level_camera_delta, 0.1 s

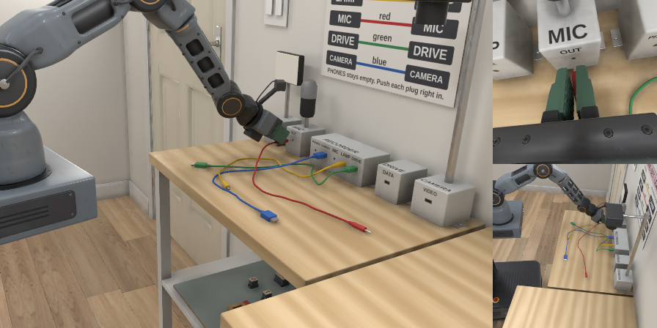R 99 349 1233, 71 57 42, 51 0 -86, 8. Base. Camera 1207, 1 33 94, 100 -3 0

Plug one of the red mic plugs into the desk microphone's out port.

R504500503500500500492 B500500500
